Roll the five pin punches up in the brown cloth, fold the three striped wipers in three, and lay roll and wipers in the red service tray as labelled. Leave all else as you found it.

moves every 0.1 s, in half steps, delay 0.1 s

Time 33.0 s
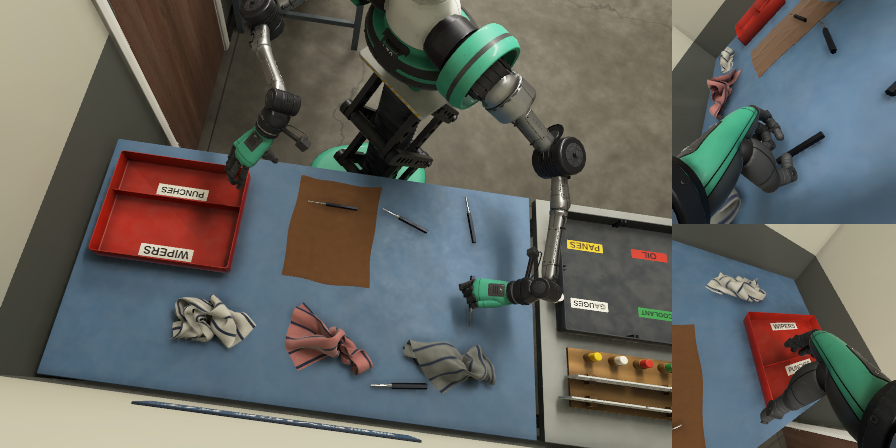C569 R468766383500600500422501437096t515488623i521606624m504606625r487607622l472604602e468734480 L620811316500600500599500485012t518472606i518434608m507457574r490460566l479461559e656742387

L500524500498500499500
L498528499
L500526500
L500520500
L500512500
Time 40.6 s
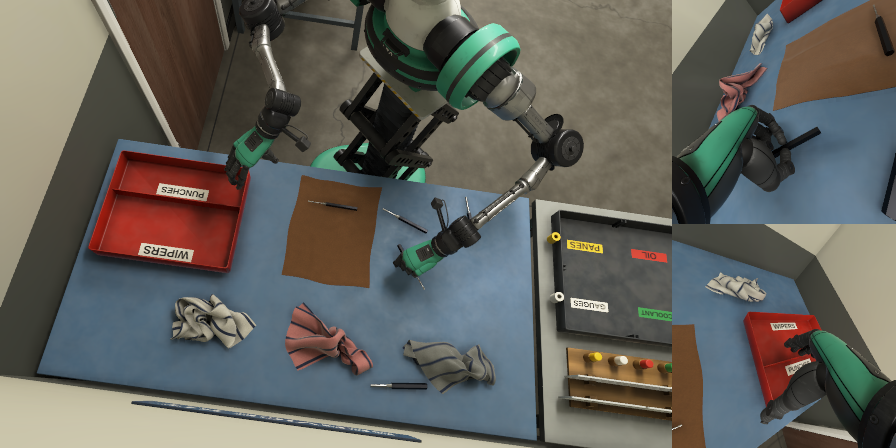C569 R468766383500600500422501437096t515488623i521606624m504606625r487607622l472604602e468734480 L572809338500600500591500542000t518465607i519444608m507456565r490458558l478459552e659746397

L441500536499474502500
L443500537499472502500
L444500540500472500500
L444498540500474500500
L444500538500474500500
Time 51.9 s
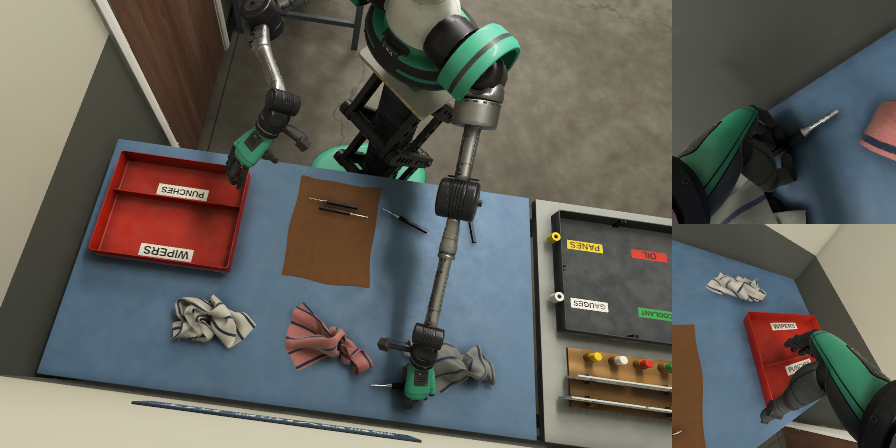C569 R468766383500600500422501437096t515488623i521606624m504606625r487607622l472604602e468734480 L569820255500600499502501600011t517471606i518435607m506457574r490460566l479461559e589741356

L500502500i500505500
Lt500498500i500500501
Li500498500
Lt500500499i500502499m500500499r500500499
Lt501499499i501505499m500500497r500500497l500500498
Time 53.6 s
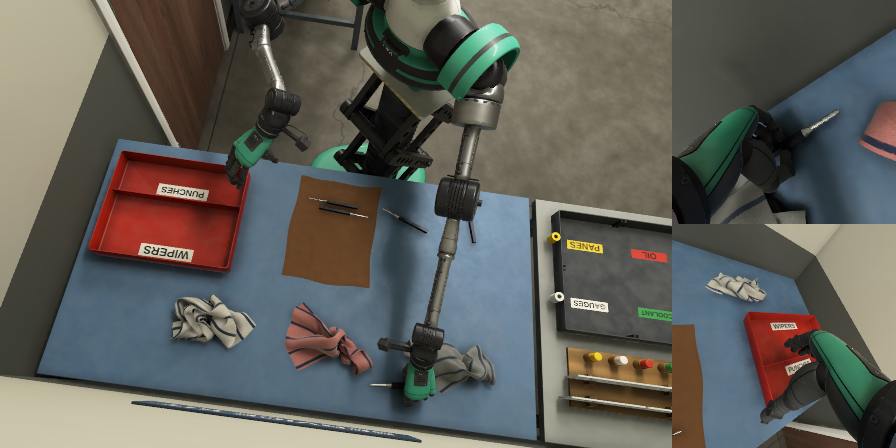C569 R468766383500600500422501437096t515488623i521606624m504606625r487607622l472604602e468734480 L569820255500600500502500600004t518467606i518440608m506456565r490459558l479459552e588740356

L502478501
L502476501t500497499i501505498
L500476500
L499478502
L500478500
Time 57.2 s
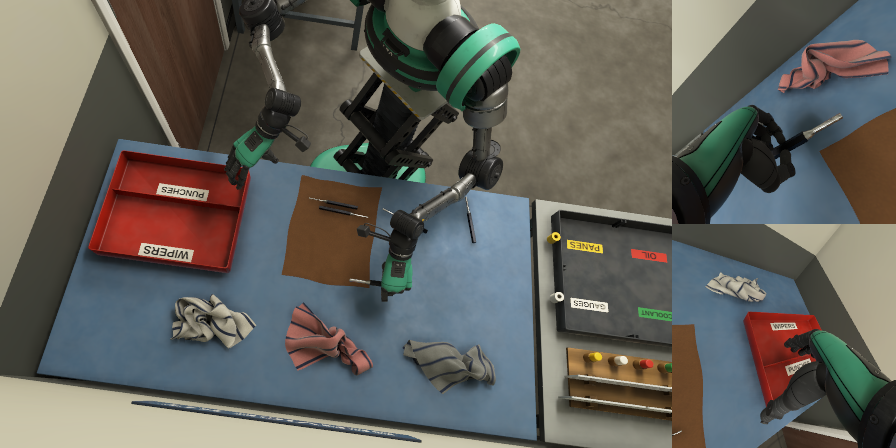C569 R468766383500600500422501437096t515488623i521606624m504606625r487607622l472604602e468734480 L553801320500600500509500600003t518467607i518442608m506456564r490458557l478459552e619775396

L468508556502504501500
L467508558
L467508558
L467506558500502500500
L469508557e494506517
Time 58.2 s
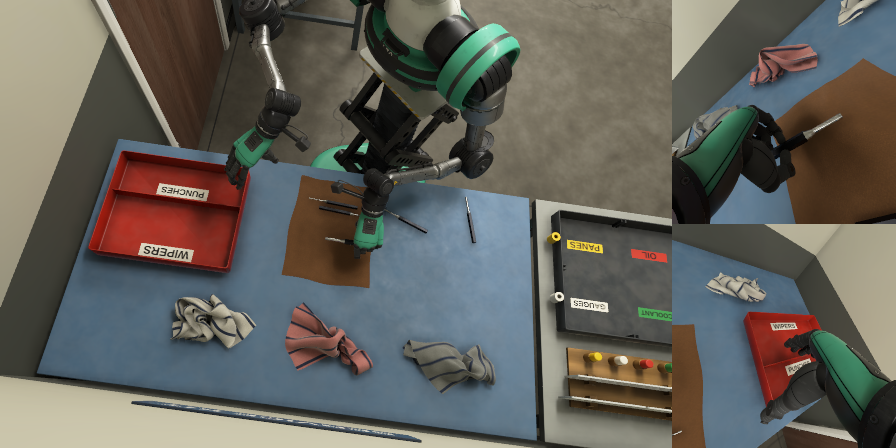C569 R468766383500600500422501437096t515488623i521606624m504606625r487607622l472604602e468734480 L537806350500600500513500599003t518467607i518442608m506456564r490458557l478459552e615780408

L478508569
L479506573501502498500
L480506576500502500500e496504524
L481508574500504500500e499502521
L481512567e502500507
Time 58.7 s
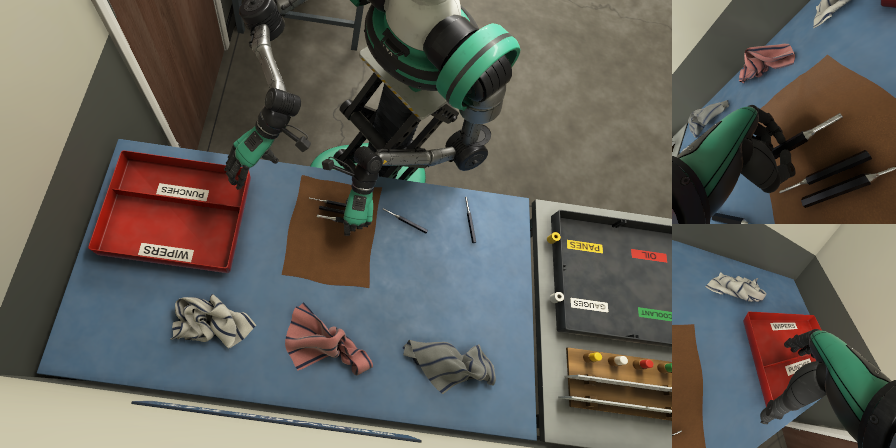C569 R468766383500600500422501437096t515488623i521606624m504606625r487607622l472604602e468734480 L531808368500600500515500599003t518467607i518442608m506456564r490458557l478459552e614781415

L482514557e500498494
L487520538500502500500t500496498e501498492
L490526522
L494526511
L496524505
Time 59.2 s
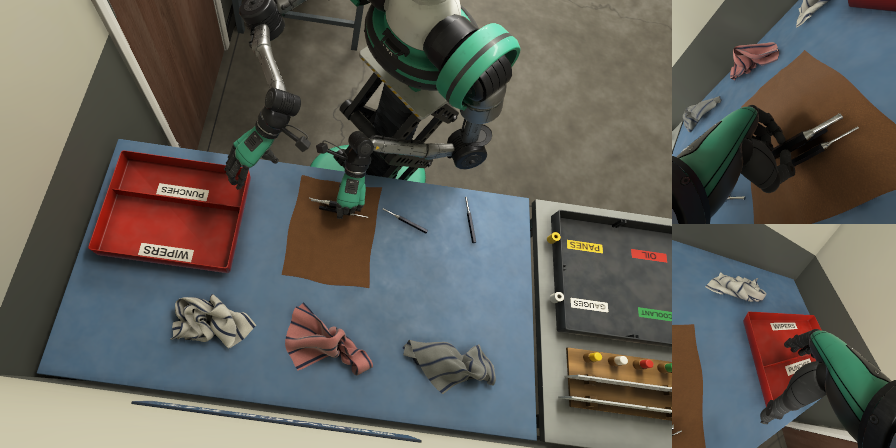C569 R468766383500600500422501437096t515488623i521606624m504606625r487607622l472604602e468734480 L527812380500600500517500598003t518467607i518442608m506456564r490458557l478459552e614781416

hold
L500504500
hold
hold
L502500501
L501504503
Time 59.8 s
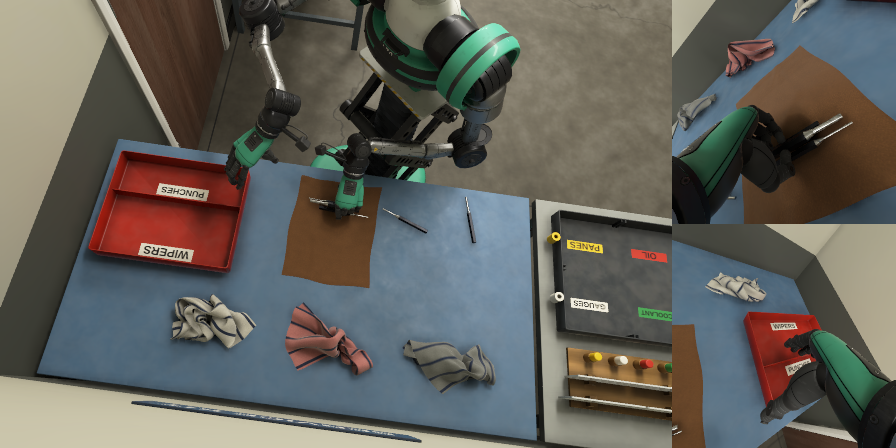C569 R468766383500600500422501437096t515488623i521606624m504606625r487607622l472604602e468734480 L526816381500600500517500598003t517467607i518442608m506456564r490458557l478459552e614781416

hold
hold
hold
hold
Lt500498499i500502499
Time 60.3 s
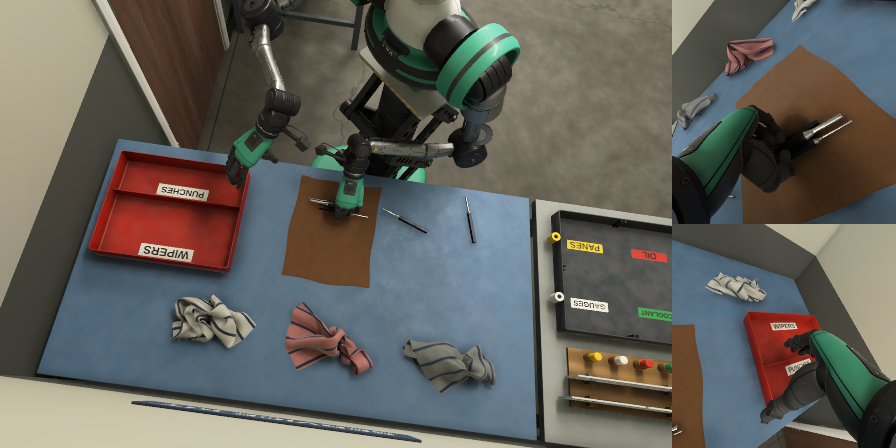C569 R468766383500600500422501437096t515488623i521606624m504606625r487607622l472604602e468734480 L526817381500600500517500598003t517467607i518442608m506456564r490458557l478459552e614781416

Lt501500500i500501500
Lt500501500i500499500
Lt500502500i500498500
Lt500503500i500498500
Lt500504500i500495500m500500502r500500501l500501501
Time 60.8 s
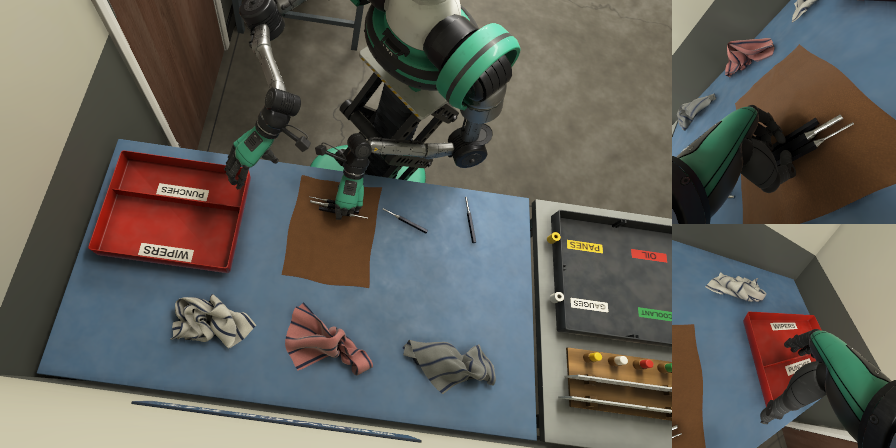C569 R468766383500600500422501437096t515488623i521606624m504606625r487607622l472604602e468734480 L526817381500600500517500598006t518468607i518440608m506456564r490458557l478459552e614781416

Lt500502500m500501505r500500502l501502503
L500500500i500496500m500501506
Li499498500m500500506r500503504l501502503
Lm500500504r500503504l501501503
Ll500500502
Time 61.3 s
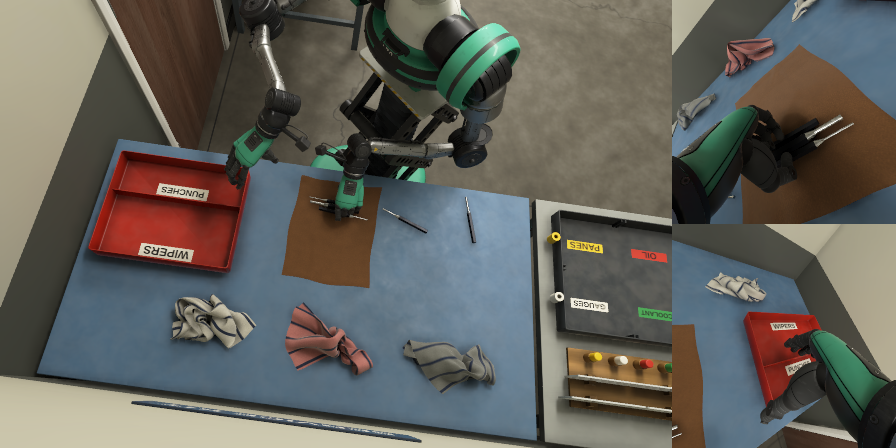C569 R468766383500600500422501437096t515488623i521606624m504606625r487607622l472604602e468734480 L526817381500600500517500598010t518471607i518435608m506457572r490460561l479461555e614781416

Lr500500502
Ll500500501
Lr500499501l500500502
Lr500499501
L500492500
L500478500
L501468496500504500500t500501500m500500501r500500501
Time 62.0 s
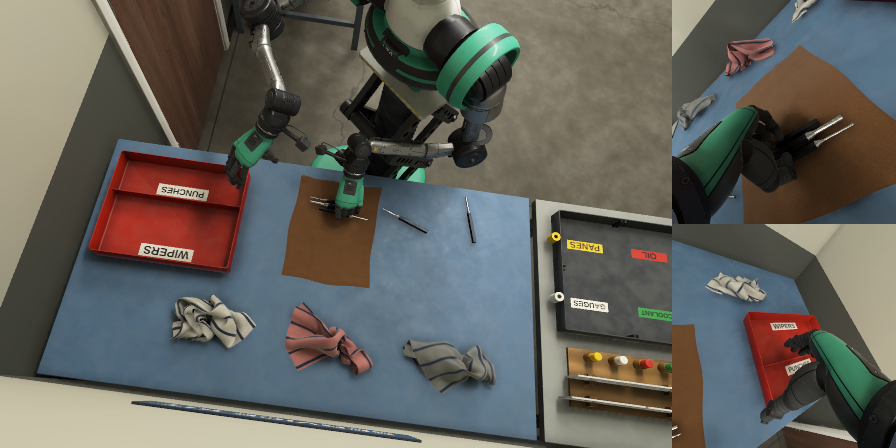C569 R468766383500600500422501437096t515488623i521606624m504606625r487607622l472604602e468734480 L526815381500600500517500598011t518471607i517435608m506457573r490460565l478461559e614781416

L505468491500514500500
L513472475500522500500r500500501
L523480451500528500500l501500501
L535486430500532500500e558474444
L545488418500532500500e569464437
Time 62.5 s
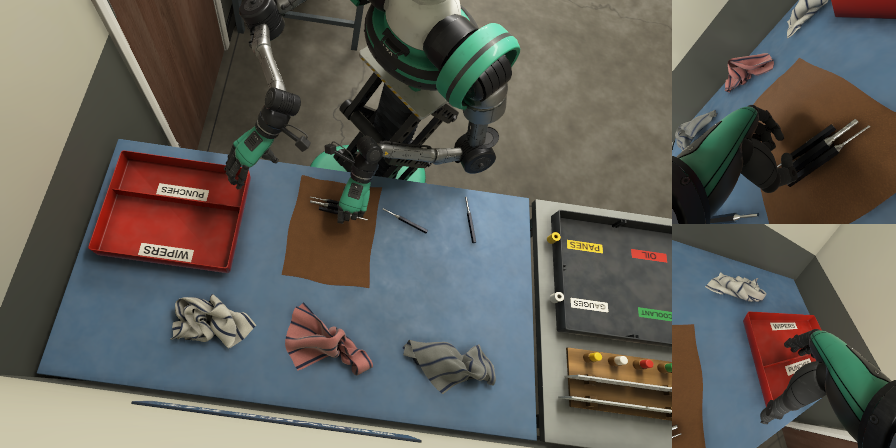C569 R468766383500600500422501437096t515488623i521606624m504606625r487607622l472604602e468734480 L529809374500600500534500594011t518472607i517435608m506457574r490460566l479461559e619779411

L554490419498532499500
L557492429498532499500
L563494446500532500500
L566496468500532500500
L572498483500534500500
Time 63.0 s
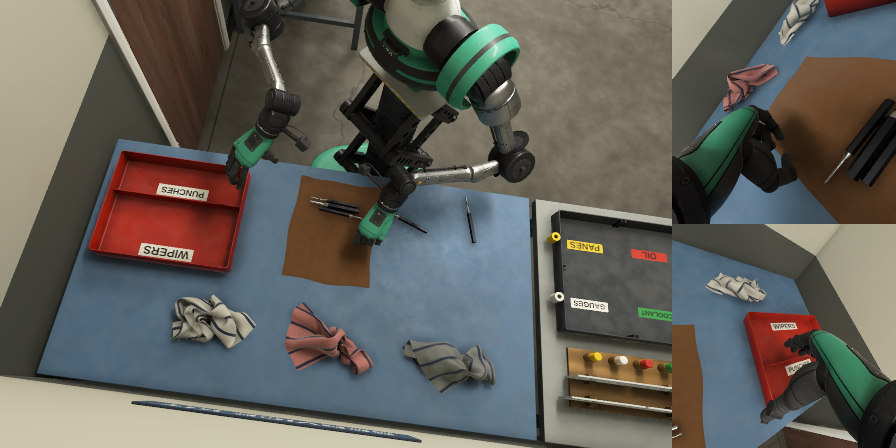C569 R468766383500600500422501437096t515488623i521606624m504606625r487607622l472604602e468734480 L544807356500600500559500581011t518472607i517435608m506457574r490460566l479461560e639768399

L575500490500534500500
L584500491500532500500
L587500492500532500500
L592500492500532500500e559426542
L596500493501532498500e545450560
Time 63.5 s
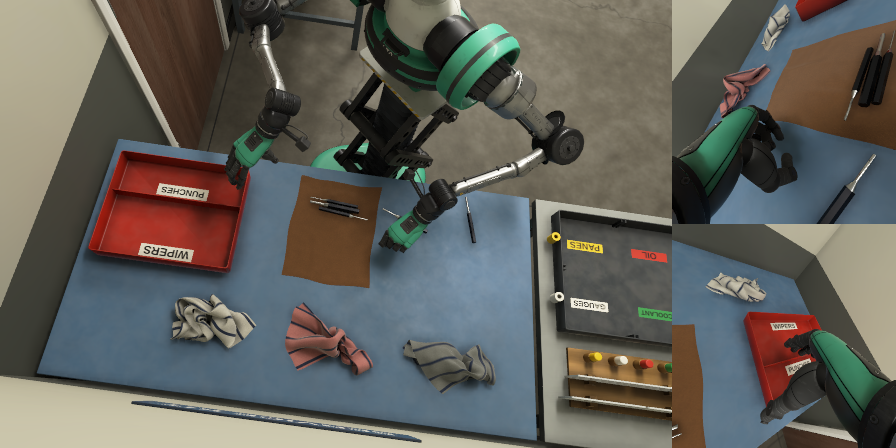C569 R468766383500600500422501437096t515488623i521606624m504606625r487607622l472604602e468734480 L568807354500600500582500557011t518472607i517435608m506457574r490460566l479461560e663742403

L596500493501532498500e533468569
L593500494500532500500e519482566
L591500496500532500500e509498567
L589500499500530500500e499512563
L590500510500526500500e492522571
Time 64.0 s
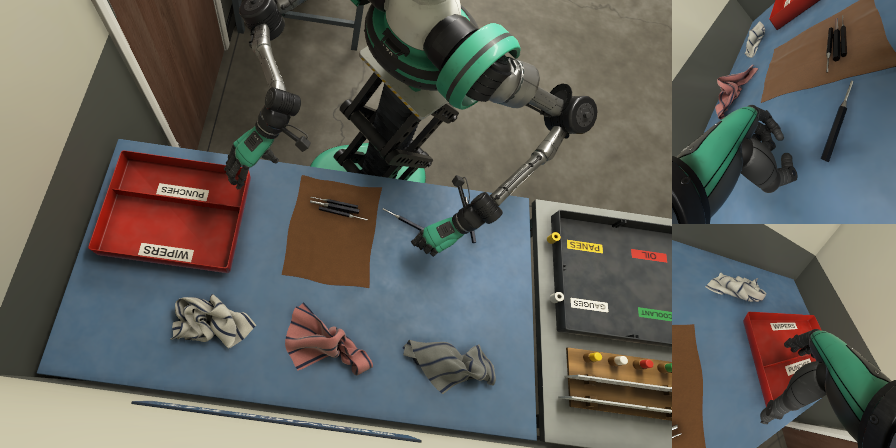C569 R468766383500600500422501437096t515488623i521606624m504606625r487607622l472604602e468734480 L592806352500600500594500533011t518472607i517435608m506457574r490460566l479461560e667739421

L595498525500522500500e481532584
L599498539501520498500e471536594
L599498550501518498500e461536592
L593500556501518498500e465522577
L581500552501518498500e471514558
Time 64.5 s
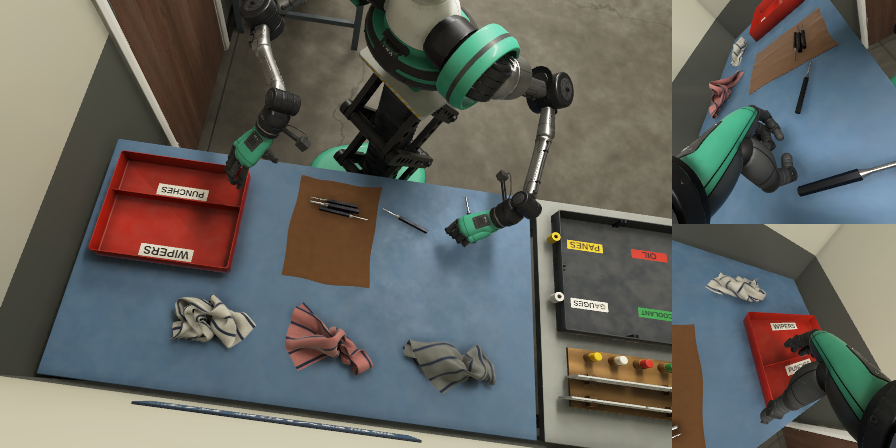C569 R468766383500600500422501437096t515488623i521606624m504606625r487607622l472604602e468734480 L614805361499600499598501518011t518472607i517435608m506457574r490460566l479461560e661746439

L560504540501516498500e479510535
L536510525503514499500e491506514
L515520512503510499500
L505530504501506498500
L500528500
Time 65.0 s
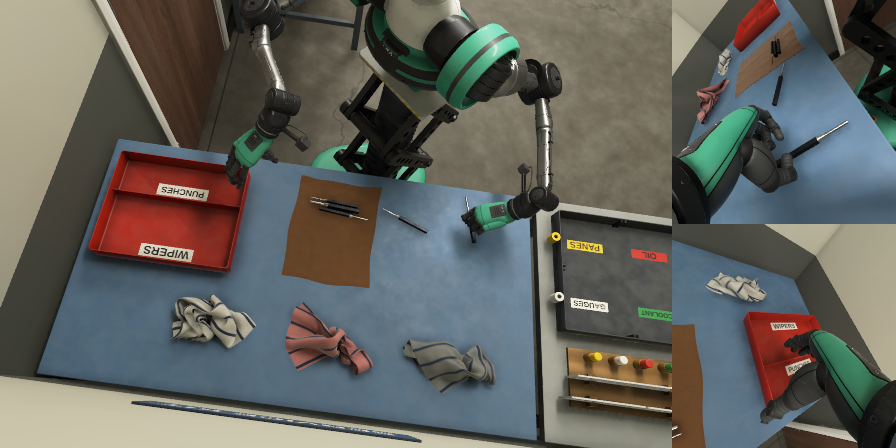C569 R468766383500600500422501437096t515488623i521606624m504606625r487607622l472604602e468734480 L626809369500600500600500506011t518472607i517435608m506457574r490460566l479461560e656748448

hold
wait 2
L500500500
Li500499500
L497504501
L497508503t500501500i500499500
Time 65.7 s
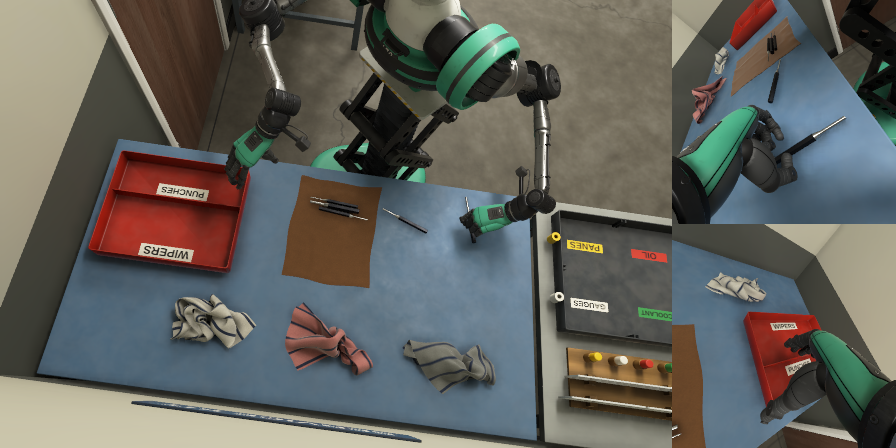C569 R468766383500600500422501437096t515488623i521606624m504606625r487607622l472604602e468734480 L626811369500600499600500506012t518472607i517434608m506457574r490460566l479461560e656749448

L495516502502500501500i500499500
L495524502
L497528501
L500528500
L500520500
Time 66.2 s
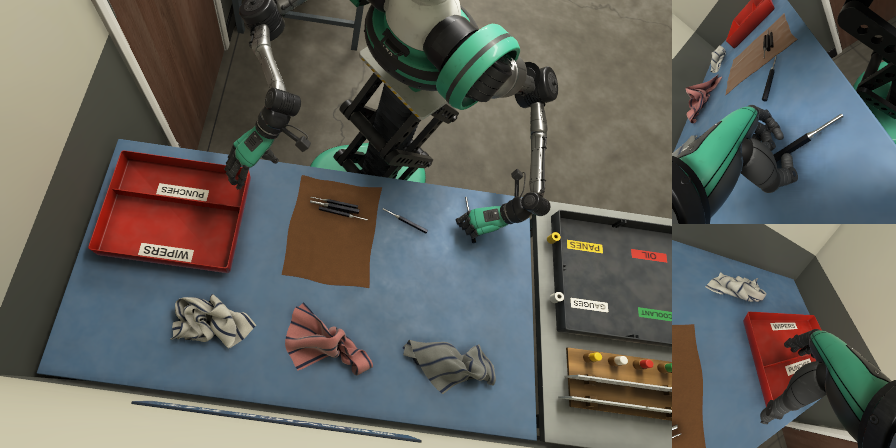C569 R468766383500600500422501437096t515488623i521606624m504606625r487607622l472604602e468734480 L625817369500600500600500506013t518473607i517433608m506457574r490460566l479461560e655750447

L500512500
L500506500
hold
hold
Lt499501500
hold
L500502500
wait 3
Lt500499500
hold
Li499499501
hold
hold
Lt501500500
hold
hold
Lt500495500i500505500
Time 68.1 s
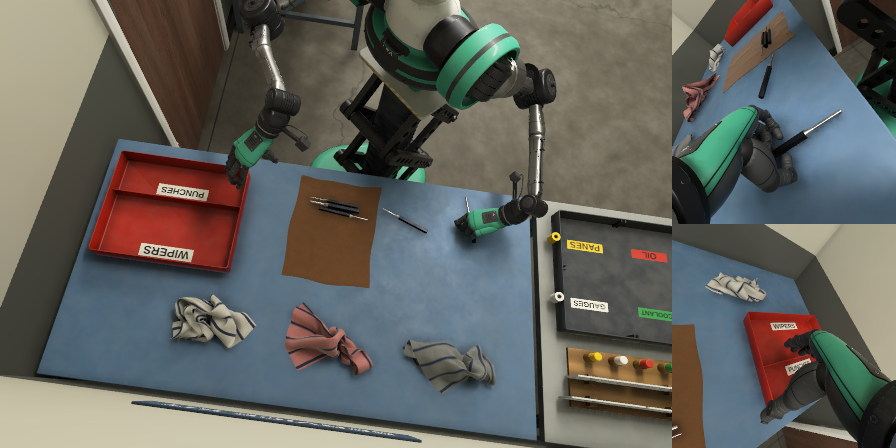C569 R468766383500600500422501437096t515488623i521606624m504606625r487607622l472604602e468734480 L625819369500600500600500506013t518473606i517433607m506457574r490460566l479461560e655752447

L500500500
hold
L500502500i501505500
hold
Lt500498500i501504500
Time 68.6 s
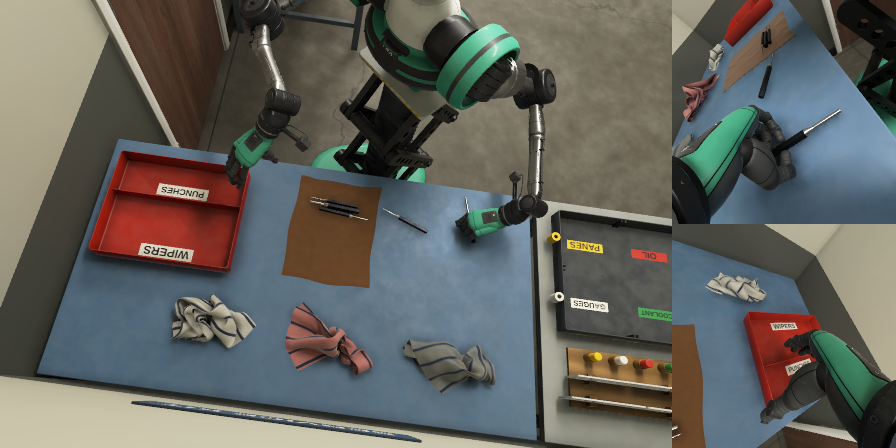C569 R468766383500600500422501437096t515488623i521606624m504606625r487607622l472604602e468734480 L625819369500600500600500506004t518468606i519441607m506457574r490460566l479461560e655752447

Lt500497500
Lt500501500i500501500
Lt500499499i500503499m500500499r500500498l500500498
Lt500498498m500500497r500500497l500500497
L502500501t500496499i500504499r500500497
Lm500500497r500500497l501500497
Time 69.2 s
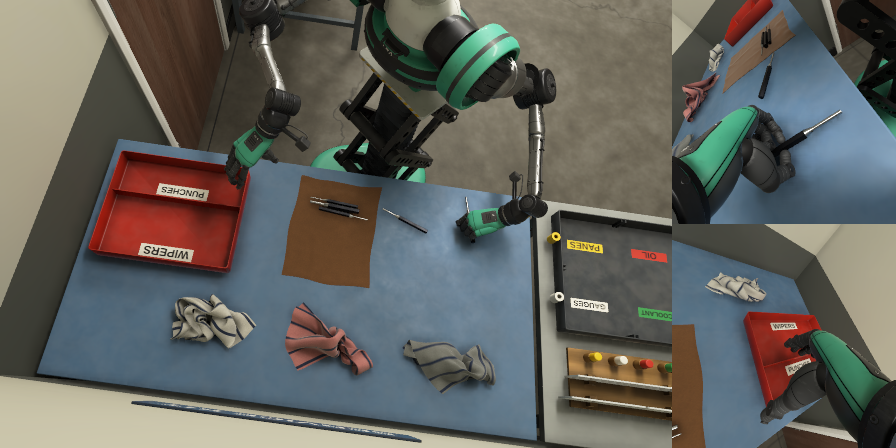C569 R468766383500600500422501437096t515488623i521606624m504606625r487607622l472604602e468734480 L625819369500600500600500506003t517467606i519442607m506457572r490460564l479461558e655752447

L500502500i501504499m500500497r500500497
L500502500m500500497r500500497l501499498
Lm500500497r500499497l500499498
hold
Lm500500497l500499498
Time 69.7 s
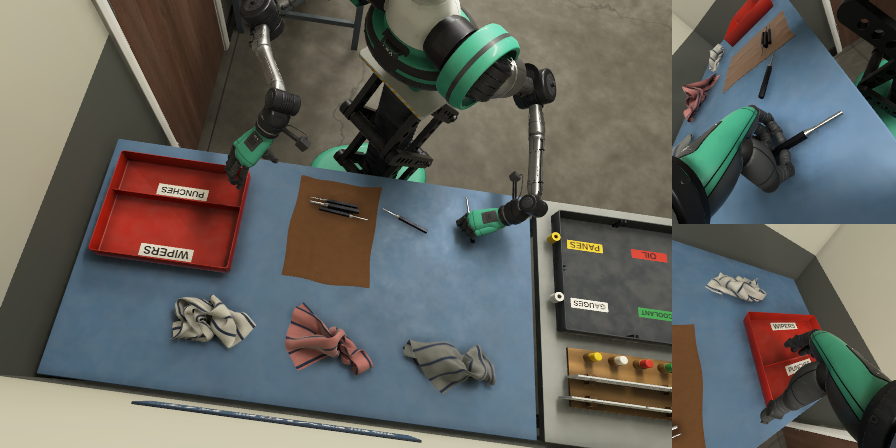C569 R468766383500600500422501437096t515488623i521606624m504606625r487607622l472604602e468734480 L625819369500600500600500506002t517466606i519442608m507457568r490460560l479460554e655752447

hold
Lt501497498m500499498r500499499l500499499
L500498500
L500490500
L500484500
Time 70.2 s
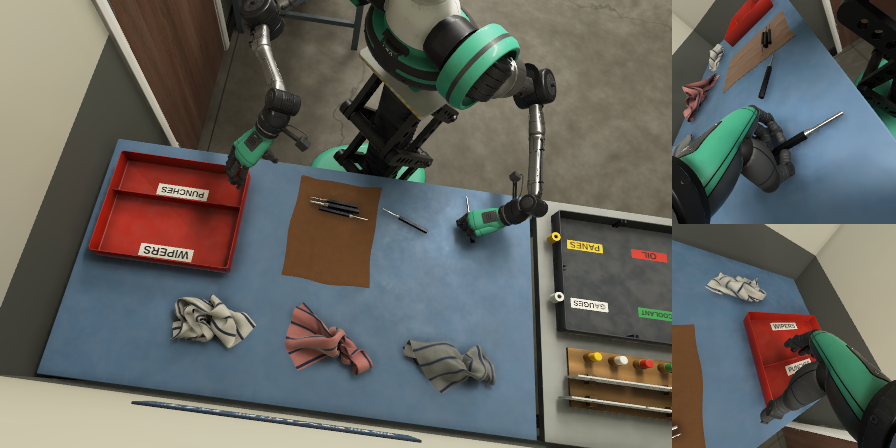C569 R468766383500600500422501437096t515488623i521606624m504606625r487607622l472604602e468734480 L625819369500600500600500506002t518466606i519442608m507456564r490458558l479459552e655752447

L502480501
L500478500t500497499i500504498r499499499
L500478500
L500480500
L500480500
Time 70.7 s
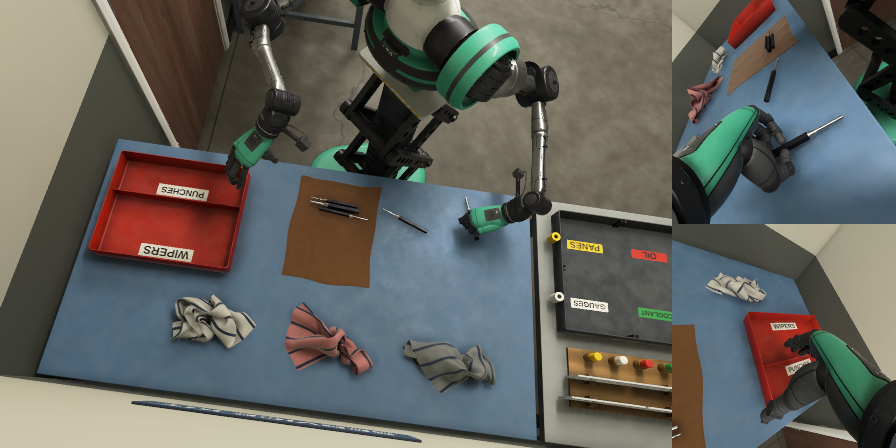C569 R468766383500600500422501437096t515488623i521606624m504606625r487607622l472604602e468734480 L625814369500600500600500506002t518466606i518443608m507456564r490458557l478459552e655750447

L500484500
L500490500
hold
hold
hold
L493498495500498500500
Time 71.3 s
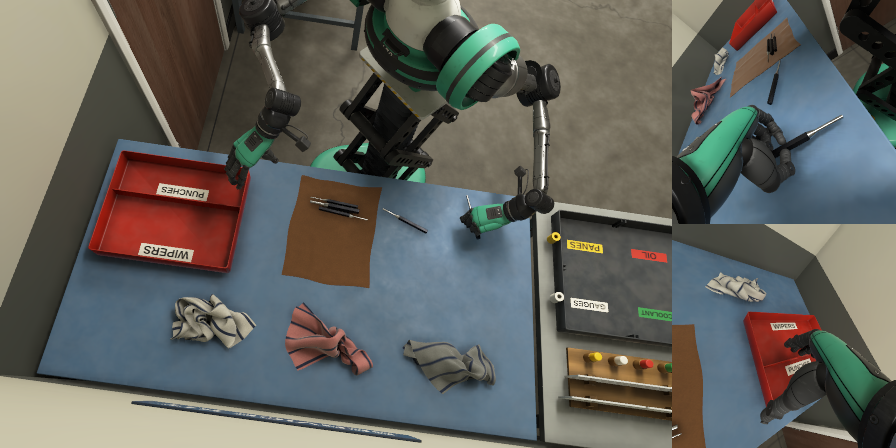C569 R468766383500600500422501437096t515488623i521606624m504606625r487607622l472604602e468734480 L625811369500600500600500506002t518466606i518443608m507456564r490458557l478459552e656749448

L483496488500494500500
L468492476500492500500
L456490468500490500500
L447488463500488500500
L444488461500486500500
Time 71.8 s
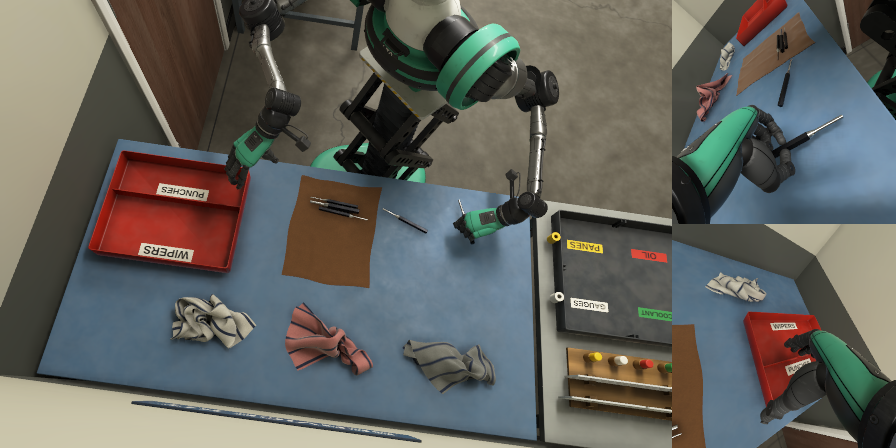C569 R468766383500600500422501437096t515488623i521606624m504606625r487607622l472604602e468734480 L618810364500600501599500512002t518466606i518443608m507456564r490458557l478459552e656751444

L442488465497486501500
L443490469497486501500
L443492474500486500500
L441492480500486500500
L441494486500486500500
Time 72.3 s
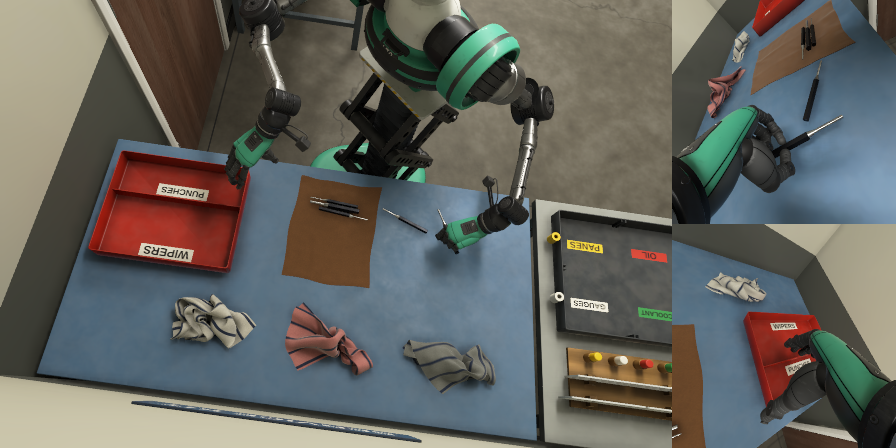C569 R468766383500600500422501437096t515488623i521606624m504606625r487607622l472604602e468734480 L603808355500600500597500525002t518466606i518443608m507456564r490458557l478459552e654757437

L442494490500484500500
L442496497499482502500
L439498500499478502500i501505498
L438500502500476500500
L436498501498476499500e479518493
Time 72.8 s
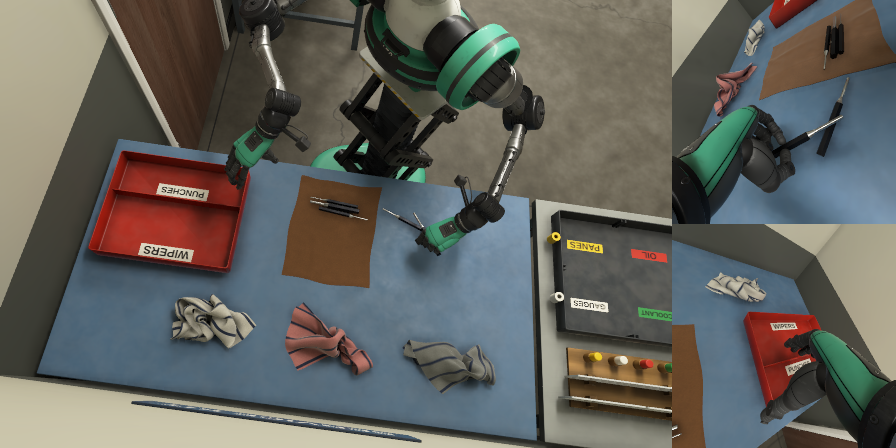C569 R468766383500600500422501437096t515488623i521606624m504606625r487607622l472604602e468734480 L587808353500600500591500540002t518466606i518443608m507456564r490458557l478459552e650762434

L434496502498476499500e486514487
L433498504500476500500e477520488
L433498504499476502500e468526489
L433498504499476502500e472522482
L432498506500476500500e468526482
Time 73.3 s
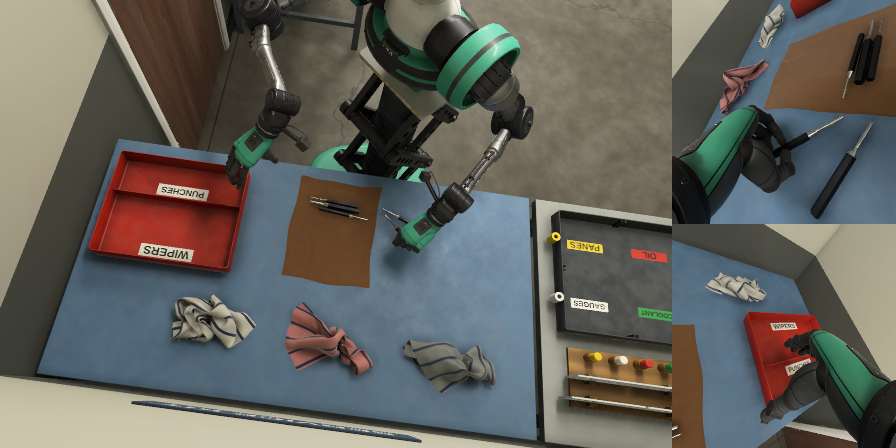C569 R468766383500600500422501437096t515488623i521606624m504606625r487607622l472604602e468734480 L570807354500600500581500559002t518466606i519443608m507456564r490458557l478459552e644767431

L432498506500476500500e465526479
L435498505500476500500e464524477
L439498506500476500500e457526483
L440498507500476500500e455524484
L442498509499476502500e460520480
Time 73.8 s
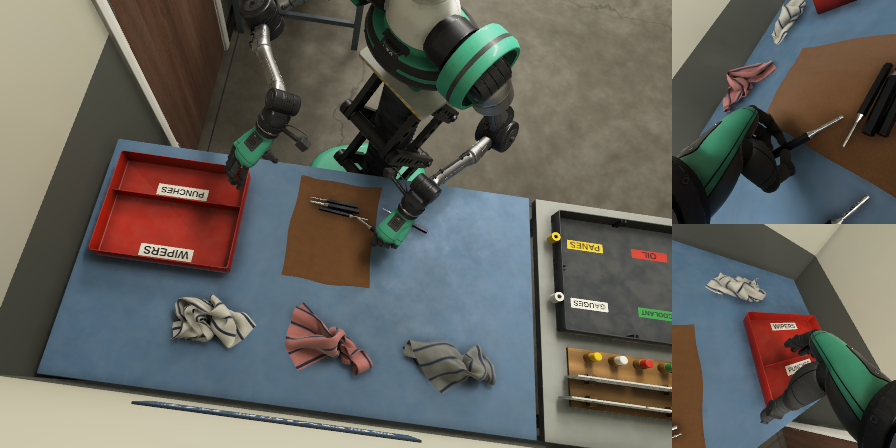C569 R468766383500600500422501437096t515488623i521606624m504606625r487607622l472604602e468734480 L553808355500600500566500575002t518466606i519443608m507456564r490458557l478459552e634774426

L443498516499476502500e469514472
L446500526500476500500e466516482
L446500538500474500500e465514486
L446502551500474500500e461512497
L449504561500474500500e463510496
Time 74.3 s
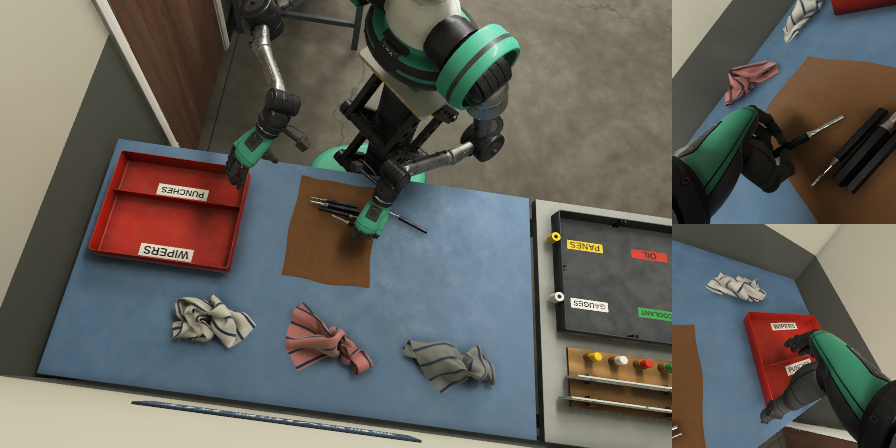C569 R468766383500600500422501437096t515488623i521606624m504606625r487607622l472604602e468734480 L537808363500600499546500589002t518466606i519443608m507456564r490458557l478459552e623779421

L452504564502474501500e465510490
L460504560502474501500e469508479
L467506552500474500500e469506479
L475514540500478500500e474506491
L484518528502484501500e482504496
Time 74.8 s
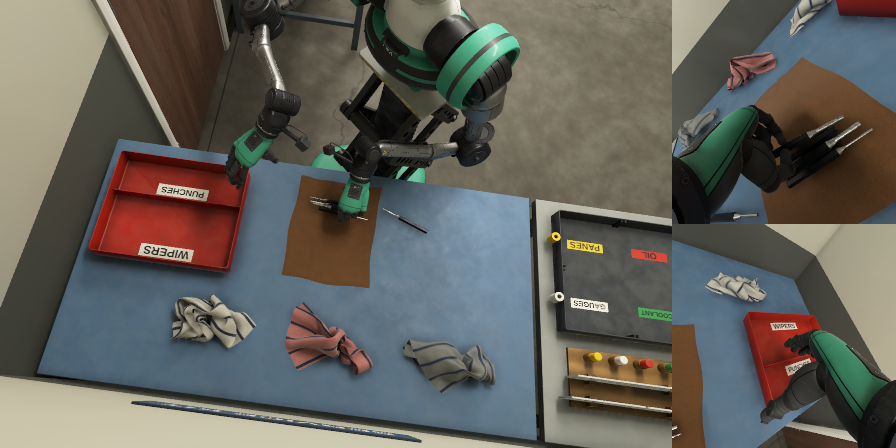C569 R468766383500600500422501437096t515488623i521606624m504606625r487607622l472604602e468734480 L528809376500600499526501596002t518466606i519443608m507456564r490458557l478459552e616781418

L492522516502490501500e492502497
L498522506
L499516502
hold
Lt499497499i501505496
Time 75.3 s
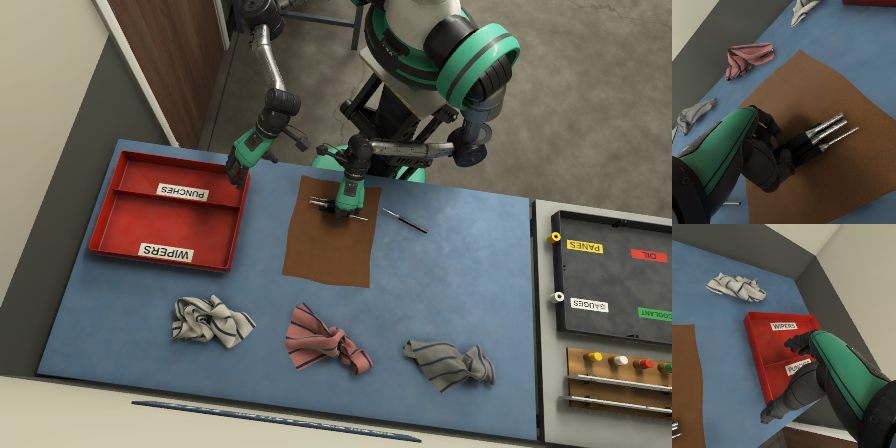C569 R468766383500600500422501437096t515488623i521606624m504606625r487607622l472604602e468734480 L526814379500600500520500598002t518466606i519443608m507456564r490458557l478459552e614781417

hold
hold
L502502501
L501504503
hold
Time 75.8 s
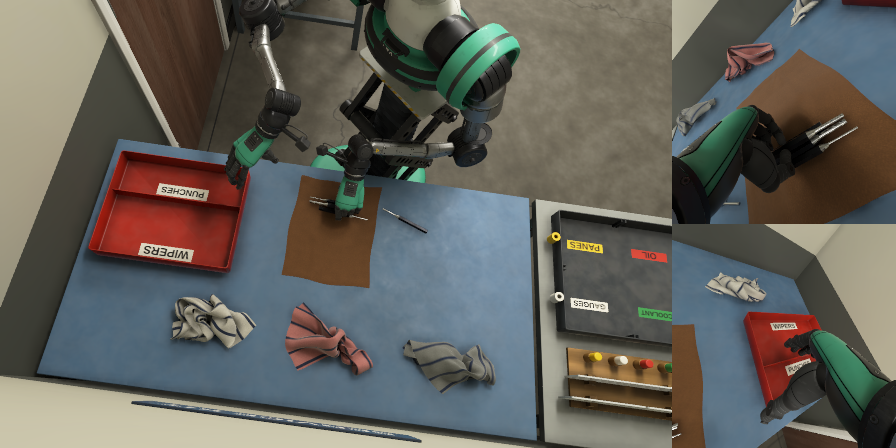C569 R468766383500600500422501437096t515488623i521606624m504606625r487607622l472604602e468734480 L526815379500600500521500598002t517466607i519444607m507456564r490458557l478459552e614781417

hold
L500500500
hold
hold
hold
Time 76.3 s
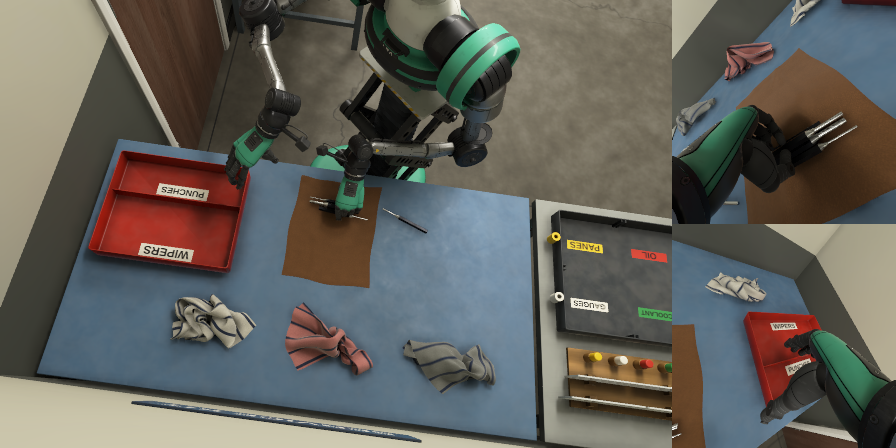C569 R468766383500600500422501437096t515488623i521606624m504606625r487607622l472604602e468734480 L526815380500600500521500598002t517466607i519444607m507456564r490458557l478459552e615781417

Lt500497499i501503498
Lt500499500i500501500
Lt500501500i500499500
Lt500502500i500499500
Lt500503500i500498499
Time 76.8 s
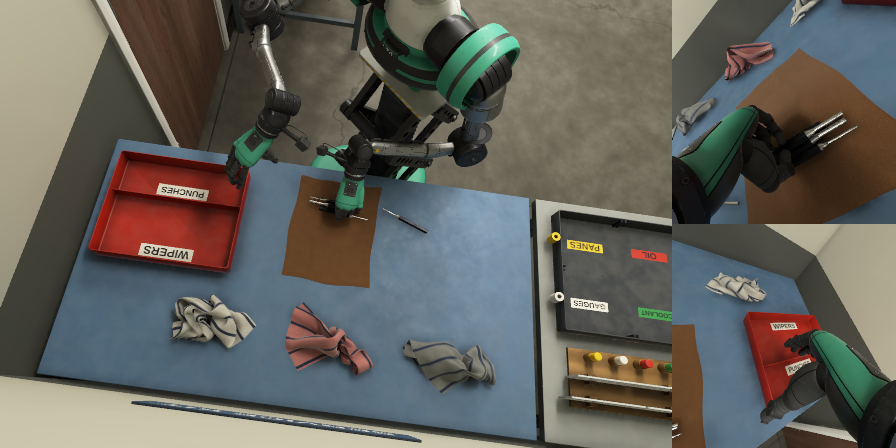C569 R468766383500600500422501437096t515488623i521606624m504606625r487607622l472604602e468734480 L526815380500600500521500598003t517467607i519443608m507456564r490458557l478459552e615781417

Lt500503500i499497500
L500500500t500504500i499494500m500500502r500501501l500501501
Lt500502500i499494500m500501505r500500502l500502503
Lm500501507r500502506l501502503
Lt500499500m500500506l501501505
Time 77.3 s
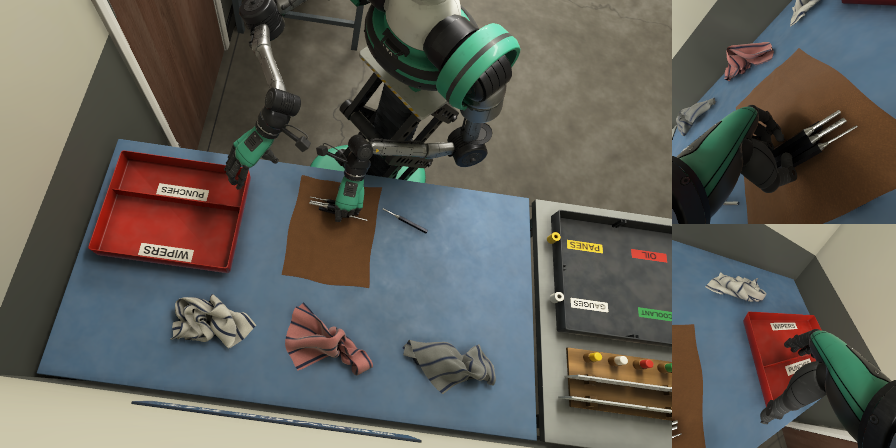C569 R468766383500600500422501437096t515488623i521606624m504606625r487607622l472604602e468734480 L526815380500600500521500598011t517472607i518436607m507457568r490458559l478460554e615781417

Lm500500505r500500504
Lr500500502l500500503
Lr500500502
Ll500500501
Lr500500502
L500498500r500500501
L500488500
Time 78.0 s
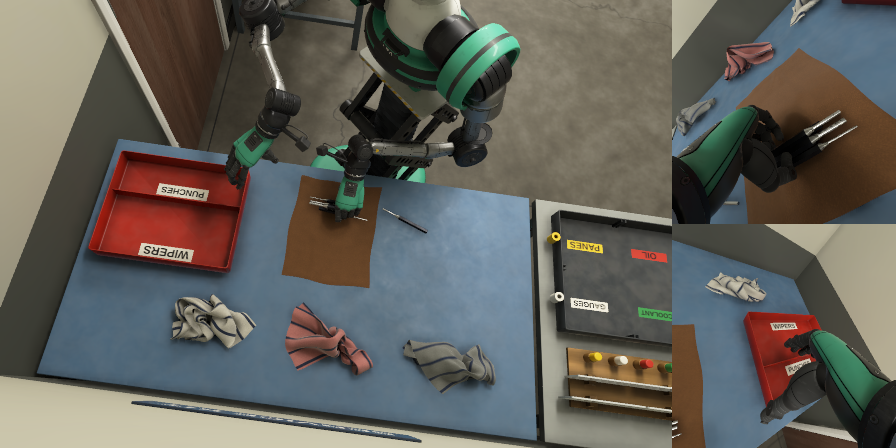C569 R468766383500600500422501437096t515488623i521606624m504606625r487607622l472604602e468734480 L526815380500600500521500598010t517471607i518435607m507457574r490460566l478461559e615781417

L500476500t500501500
L502464501500504500500
L503460497500510500500
L508462490500518500500
L515468480500524500500i500499501
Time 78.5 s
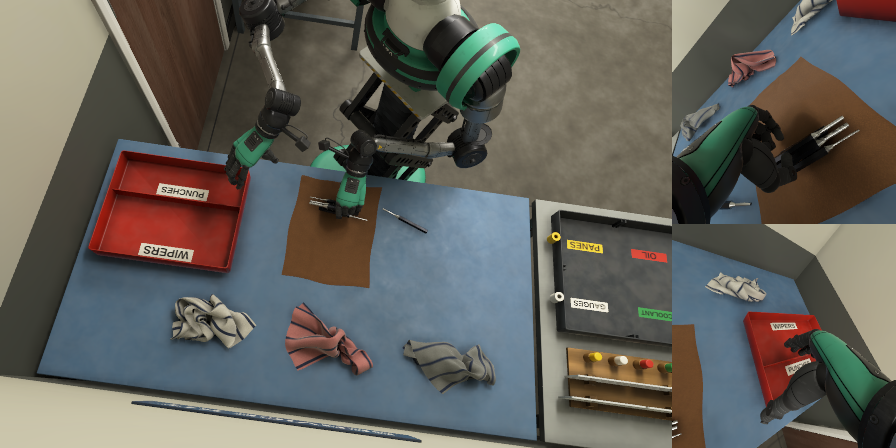C569 R468766383500600500422501437096t515488623i521606624m504606625r487607622l472604602e468734480 L526808379500600500525500597011t517472607i518435607m507457574r490460566l478461559e614781416

L526476469500526500500
L533480461500526500500i500499500
L537486454500526500500
L541490451498524499500e560470462
L533494459500518500500
